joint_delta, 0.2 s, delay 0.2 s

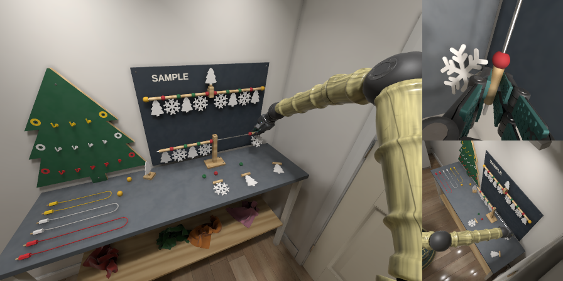R joints 128 27 15 73 -20 -23 71, 1025 -391 183, 58 15 -80, 77 19 60, 15. Torso joints 559. Base. Head -6 30. Camera 140 -10 653, 86 -9 -50, -10 -99 0

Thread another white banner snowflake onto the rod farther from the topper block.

R502495498505502503504515 B500500500 E500500
